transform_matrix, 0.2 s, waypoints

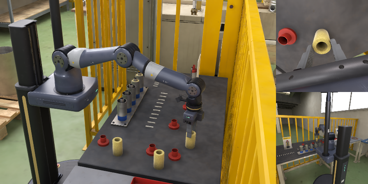R 727 -158 83, 0 0 -100, 26 96 0, 42. Base. Camera 813 -1412 908, -23 86 -45, 97 26 0
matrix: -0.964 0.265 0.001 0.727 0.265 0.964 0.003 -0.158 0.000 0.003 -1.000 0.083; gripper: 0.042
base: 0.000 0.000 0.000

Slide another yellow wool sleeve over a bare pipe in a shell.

matrix: -0.965 0.263 0.002 0.719 0.263 0.965 0.003 -0.151 -0.002 0.003 -1.000 0.106; gripper: 0.032
